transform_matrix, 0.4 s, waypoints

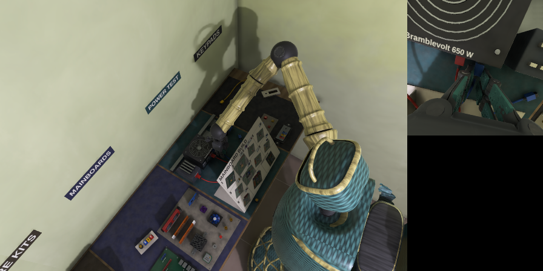R 609 -268 52, -1 0 -100, -8 -100 0, 16. Base. Camera 171 387 1513, 34 -41 -85, -87 -48 -11
matrix: 0.997 -0.083 -0.008 0.609 -0.083 -0.997 0.003 -0.268 -0.008 -0.003 -1.000 0.052; gripper: 0.016
base: 0.000 0.000 0.000

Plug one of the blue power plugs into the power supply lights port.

matrix: 0.997 -0.083 -0.003 0.618 -0.083 -0.997 0.004 -0.269 -0.003 -0.003 -1.000 0.051; gripper: 0.000
